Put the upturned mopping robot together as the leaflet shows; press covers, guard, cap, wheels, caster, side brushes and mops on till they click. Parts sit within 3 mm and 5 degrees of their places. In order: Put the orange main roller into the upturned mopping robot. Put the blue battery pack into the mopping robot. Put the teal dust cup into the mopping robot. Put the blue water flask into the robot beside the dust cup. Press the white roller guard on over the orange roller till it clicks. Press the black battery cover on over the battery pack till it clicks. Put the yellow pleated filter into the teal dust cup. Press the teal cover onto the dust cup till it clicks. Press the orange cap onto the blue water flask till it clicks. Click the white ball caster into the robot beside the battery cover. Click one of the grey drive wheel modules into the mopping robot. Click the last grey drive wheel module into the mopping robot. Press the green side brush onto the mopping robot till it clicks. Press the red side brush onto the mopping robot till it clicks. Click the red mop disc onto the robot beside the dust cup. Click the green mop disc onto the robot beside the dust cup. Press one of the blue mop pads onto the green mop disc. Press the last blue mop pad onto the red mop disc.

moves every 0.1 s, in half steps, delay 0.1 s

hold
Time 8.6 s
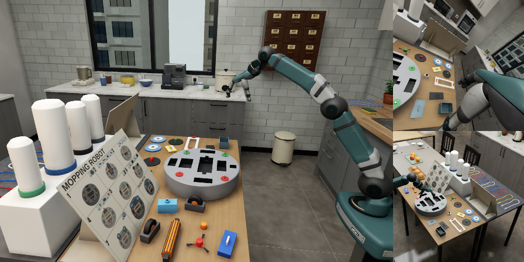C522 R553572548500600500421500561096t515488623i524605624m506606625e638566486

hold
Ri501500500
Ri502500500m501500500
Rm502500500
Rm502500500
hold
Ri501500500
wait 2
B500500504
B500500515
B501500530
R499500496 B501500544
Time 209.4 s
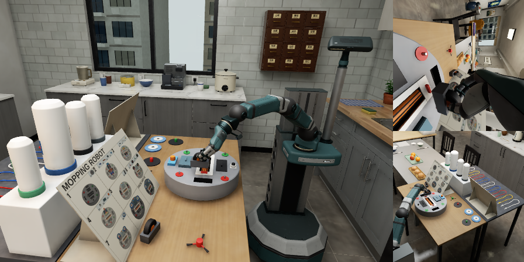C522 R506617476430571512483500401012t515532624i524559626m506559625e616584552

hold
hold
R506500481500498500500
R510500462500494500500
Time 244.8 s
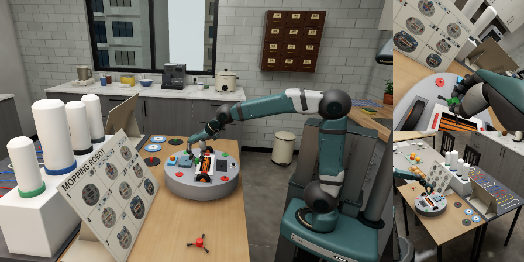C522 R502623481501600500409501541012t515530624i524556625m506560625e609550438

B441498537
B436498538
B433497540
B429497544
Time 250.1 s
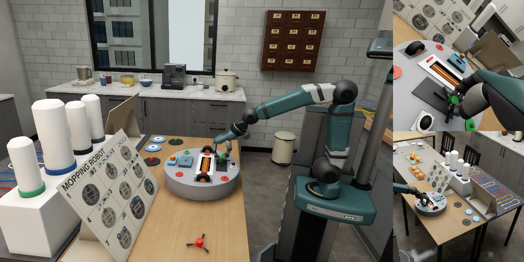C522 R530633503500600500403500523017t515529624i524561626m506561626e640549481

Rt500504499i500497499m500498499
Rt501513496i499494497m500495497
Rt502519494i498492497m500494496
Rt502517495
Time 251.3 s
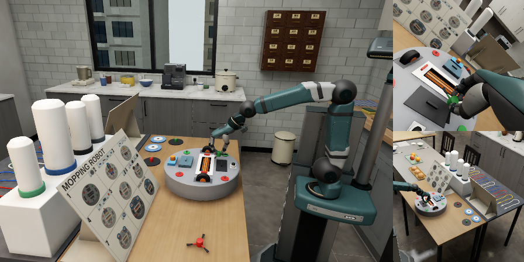C522 R525624503500600500402500522013t515531624i525559625m507559625e639549482

R408480496500496500500t502517495
R420492497500496500500t502519494i498490497m499491496
R439498498t503521492i497489496m499490495
R466500498500498503500t503522492i497488496
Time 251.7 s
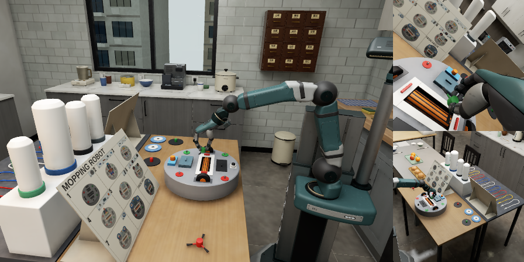C522 R508621503501600500402501519013t515531624i525559625m507559625e623552484

hold
hold
hold
hold
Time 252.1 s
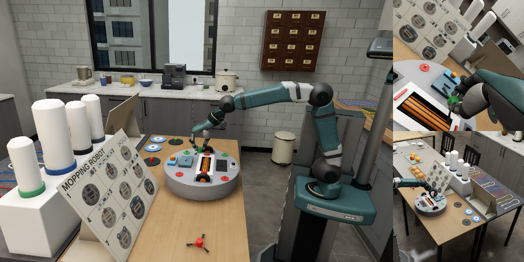C522 R505621503500600500402500518013t515532624i524560626m506559625e620553485

B499500501
B495500505
R500500500 B487500513
B477500521
R501498502 B467499527
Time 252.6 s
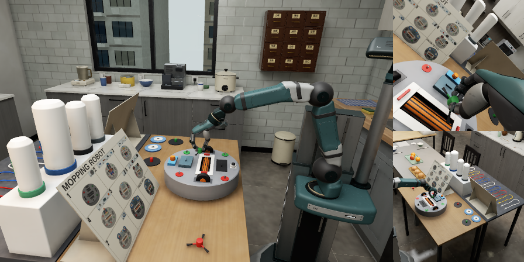C522 R505621501500600500401500517013t515532624i524560626m506559625e621553486

B457499533
R500500500 B449499541
R500500500 B443499549
B438498557
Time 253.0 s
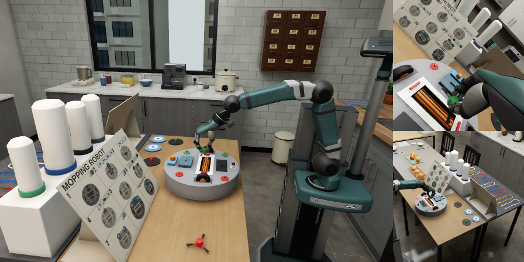C522 R511621501500600500400500505013t515532624i524560626m506559625e627553499

B433497563
R501500502 B431497566
B429497568
B429497569
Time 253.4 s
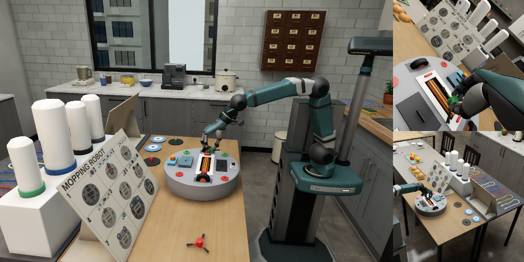C522 R519621502500600500401500486013t515532624i524560626m506559625e634553522

B430496569
B433496567
B438497562
B444498555
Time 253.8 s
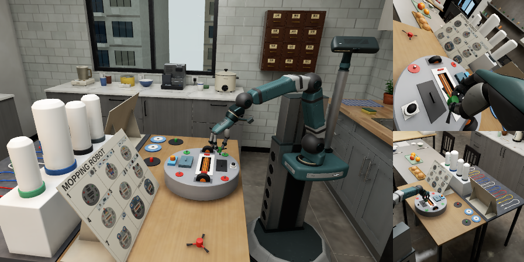C522 R529621504500600500406500467013t515532624i524560626m506559625e637553547

B451498549
B458498543
B467499533
R500500498 B477499522
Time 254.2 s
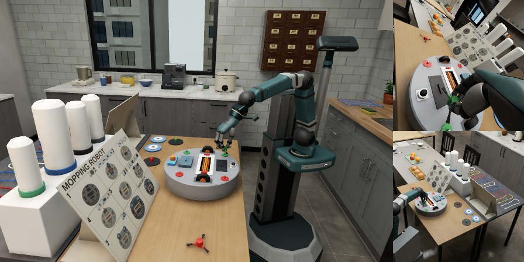C522 R535621507500600500411500454013t515532624i524560626m506559625e636553565

B488500512
R498500500 B493500502
B488500488
B475500471
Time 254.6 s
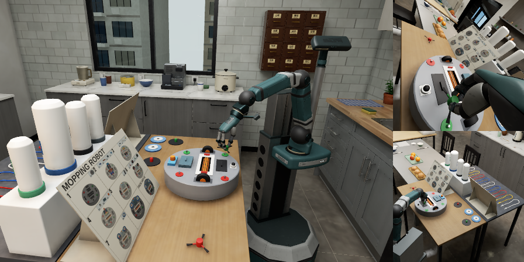C522 R536621509500600500413500450013t515532624i524560626m506559625e634553571

B461501452
R498498504 B451503438
R500500502 B444504430
R500500502 B442504429
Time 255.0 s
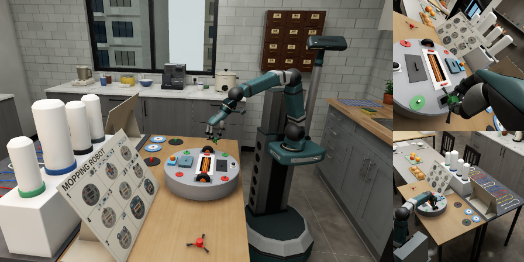C522 R522621537500600500408500461013t515532624i524560626m506559625e627553586

B444504432
R500498500500500500500 B452503440
B462502454
R501500498 B476501471
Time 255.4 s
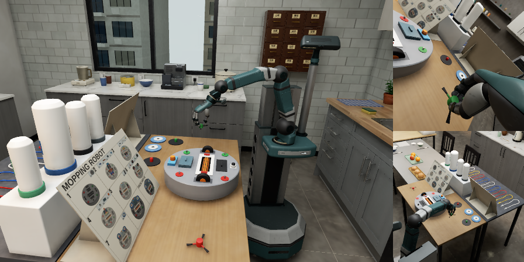C522 R508621581500600500403500478013t515532624i524560626m506559625e620553613

R501500498 B489501487
R502500493
hold
R501500502
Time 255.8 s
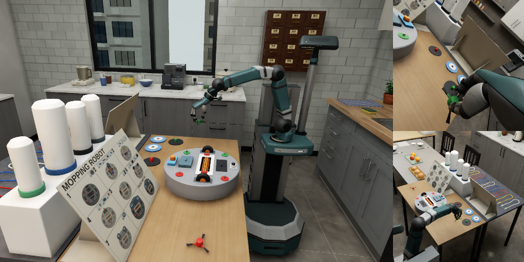C522 R505621599500600500401500485013t515532624i524560626m506559625e619553621

hold
hold
R503500476500496500500 B500500500
R506500450500492500500
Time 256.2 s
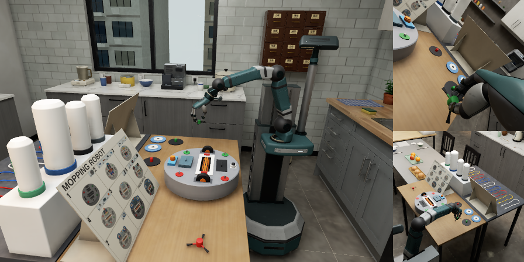C522 R505621599500600500401500484013t515532624i524560626m506559625e620553621

R511500426499486498500
R516500407499484498500
R523500397498482499500
R527500391498480499500
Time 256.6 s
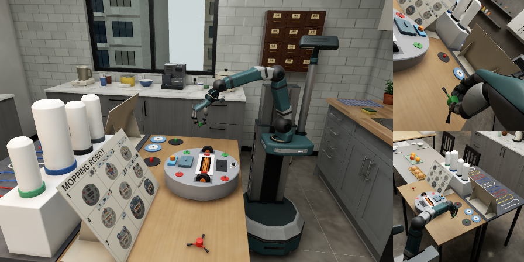C522 R507621585501600500403501476013t515532624i524560626m506559625e619553618

R532500392498480499500
R534502391498480499500
R539502394498480499500
R543502395498480499500
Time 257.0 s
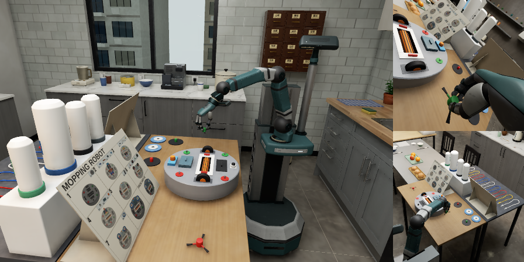C522 R513621564502600499407501462013t515532624i524560626m506559625e618554613

R548502397498482499500
R552504398498482499500
R557506401499480498500
R558506403499480498500
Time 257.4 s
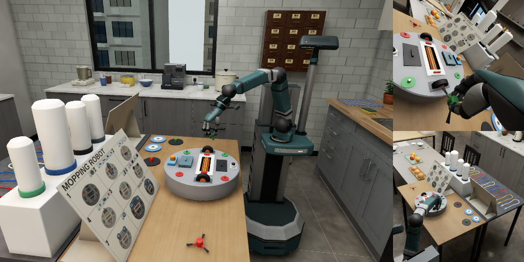C522 R522621543503600498413502450013t515532624i524560626m506559625e618555609

R559508411498482499500
R556512422498486499500
R542518445499490498500
R527522465499494498500
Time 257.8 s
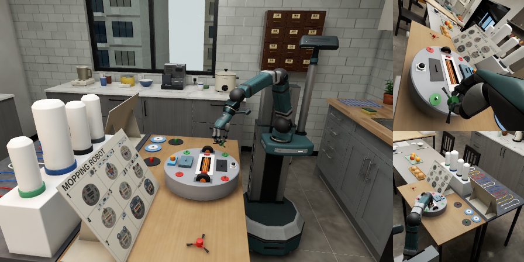C522 R534623526504600498421502439013t515532624i524560626m506559625e619556604

R514518483
R506512494
R503506497i497487495m499490496
R501506498
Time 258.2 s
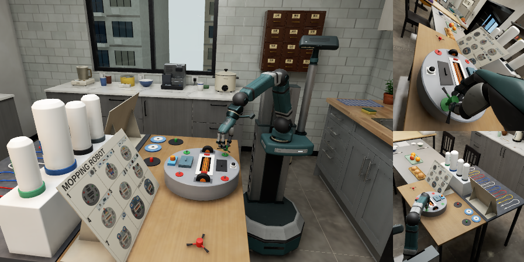C522 R537627521505600498422503437013t515532624i524560626m506559625e619556602

hold
hold
hold
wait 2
R500504500501498502500
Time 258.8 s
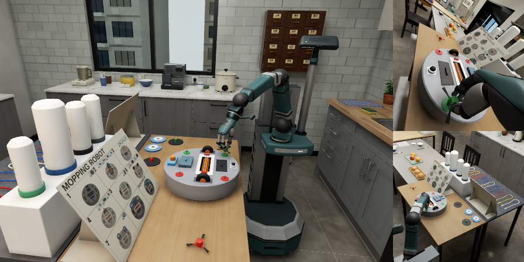C522 R537628521505600498422503437012t515532624i523560626m506559625e618556602

R498508501
R498510501
R498512501
R500512500500498500500
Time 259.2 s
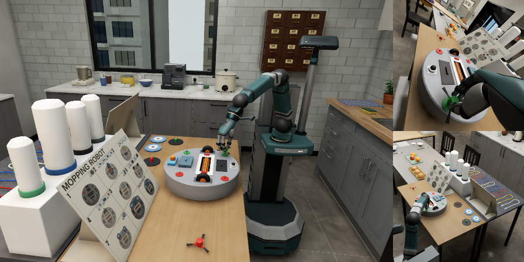C522 R537629521504600498423502436012t515532624i523560626m506559625e618556602

R500512500
hold
hold
R500500500500500500500
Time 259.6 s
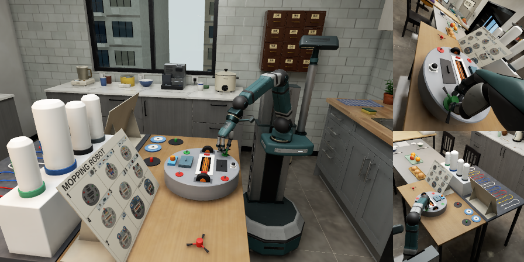C522 R537631521504600499423502436012t515532624i523560626m506559625e618557601

hold
Rt503525490i498484493m500488494
R501504502t504533485i497480491m500484492
R501510502t505534484m499484491
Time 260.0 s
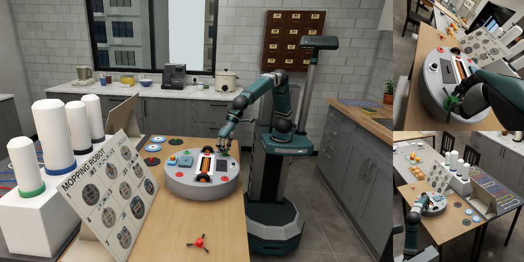C522 R537631521504600499423502436012t515532624i523560626m506559625e618557601

R500518500t505536484i495480492m498482491
R502522499
R500528500t506536483i495480491m501484492
R500534500i496478490m503487493
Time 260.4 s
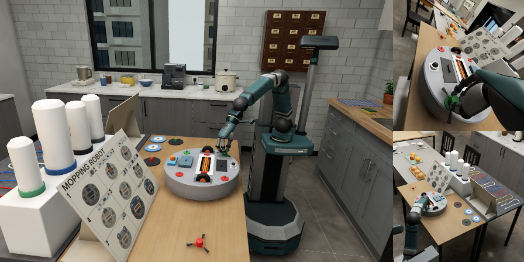C522 R537633521503600498423501436010t514533624i524559626m502556624e618557601

R500534500t505535483i495481492m503486492
R499532498
R499522498t504535483i500477491
R501512498t502527488i499482493m501489494
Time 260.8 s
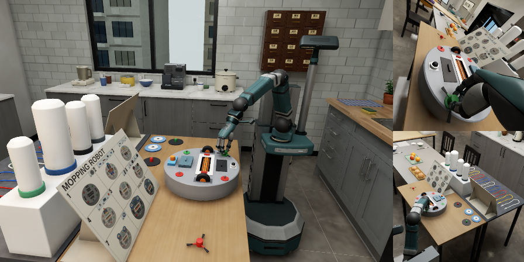C522 R537633521503600498423501436011t516533624i521562626m504556624e617557601

R501506498t500510497i498494498m500496498
R501500498t499499500i496502500m499501500
Rt500497500i497503500m499503500
Rt500495500i498505500m499505500
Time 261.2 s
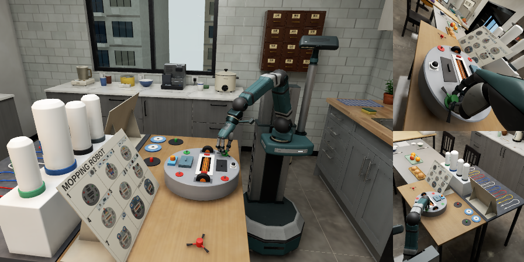C522 R537633521504600499423502436013t516532624i523563626m504557624e618557601

Rt500494500i500506499m501510500
Ri502504499m502511501
R499496498t499495500i502504499m502513501
R499478498t500495500i502504500m503514501
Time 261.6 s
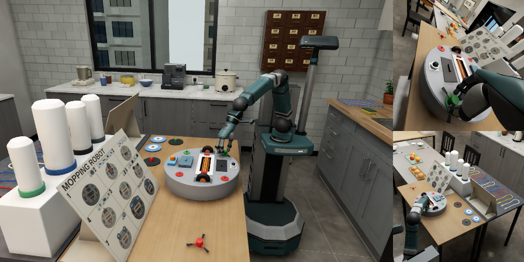C522 R537633521504600499423502436024t516527624i521568626m504563624e618557601

R504458493500498500500m502508500
R513452467500492500500m501500500
R521464439501488502500m500496500
R521482431501486502500
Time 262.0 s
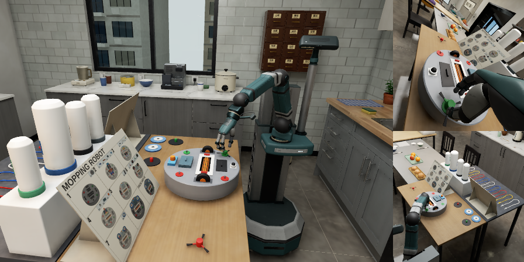C522 R538627520504600499424502435038t515522624i524572625m507577625e618557601

R520492442500488500500
R515498466500494500500
hold
hold
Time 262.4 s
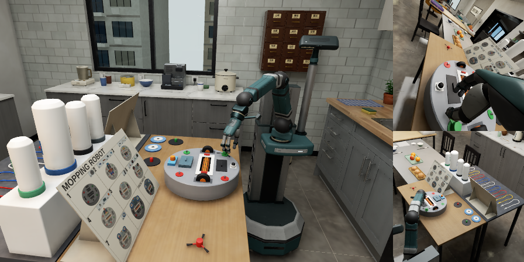C522 R542624507503600500430502429036t516521624i524572625m507573625e617559595

hold
B500500501
B503500509
B509500525
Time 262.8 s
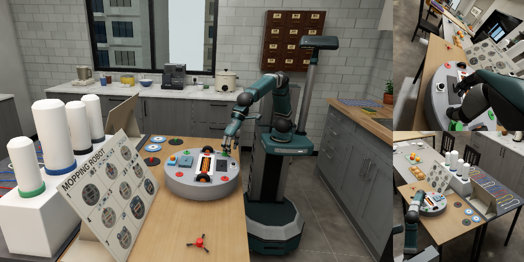C522 R542624507503600499430502428036t516521624i524572625m507573625e617559595

R503500495 B515501544
B519501558
R502500500 B522501565
B523501567
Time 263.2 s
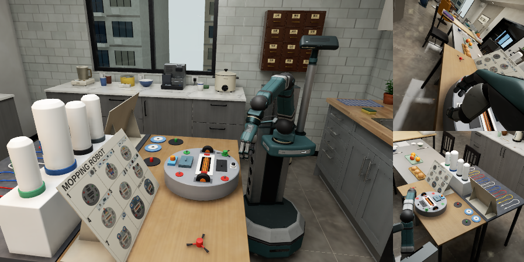C522 R561623488503600500440502420036t516521624i524572625m507573625e622559587

B522501565
B518501556
B514501541
B508500523
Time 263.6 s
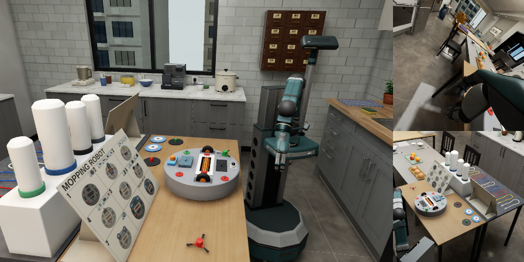C522 R590624467503600500455502411036t516521624i524572625m507573625e632559575

R498500500 B505500505
R496500502 B509500489
B520500476
B531499464
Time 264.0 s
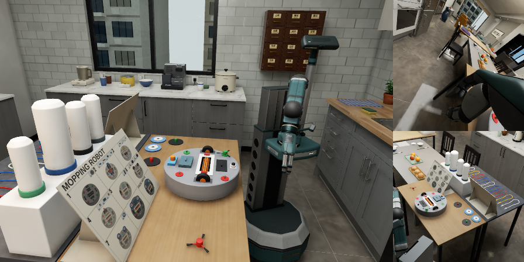C522 R591623464503600500456502410036t516521624i524572625m507573625e635559572

R500502496 B541498453
R498500500 B549498444
R498500500 B557497437
B563496430
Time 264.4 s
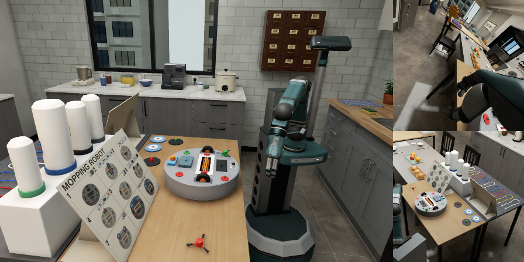C522 R574623455503600500444502417036t516521624i524572625m507573625e632559558

B567495424
B570495422
B570495423
B570495424
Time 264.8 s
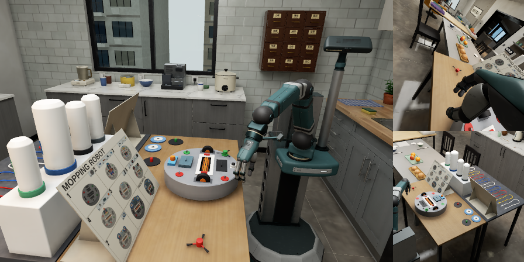C522 R544623448503600499427502432036t516521624i524572625m507573625e624559536

B566495427
B562496432
B556497439
B549497447
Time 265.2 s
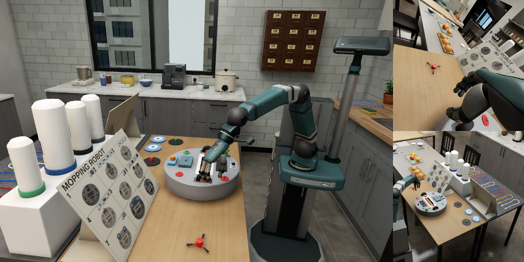C522 R515624446503600499414502448036t516521624i524572625m507573625e611559515

B539498456
B529499468
R503498500 B518499481
B508499491
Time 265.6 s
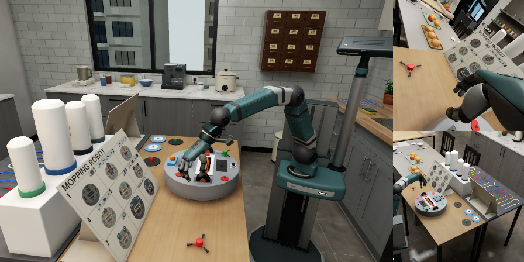C522 R498624448503600498409502459036t516521624i524572625m507573625e601559504

hold
R501498502
hold
hold
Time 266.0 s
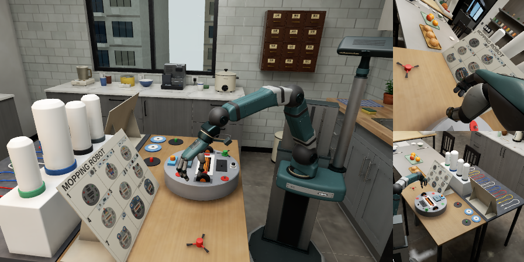C522 R498623448503600498409502459036t516521624i524572625m507573625e600559503

R501500479500496500500 B500500500
R501500456500492500500
R502502429501486502500
R505504414501484502500
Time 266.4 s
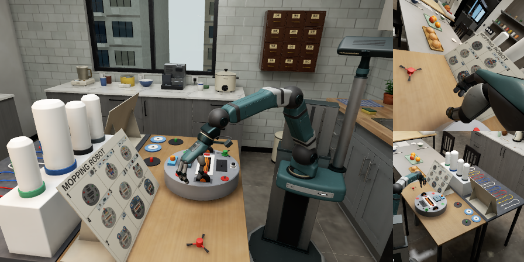C522 R497623442503600499410502456036t516521624i524572625m507573625e598560501

R509506403500482503500
R513512398500482503500
R516520398500482503500
R520528400501484502500
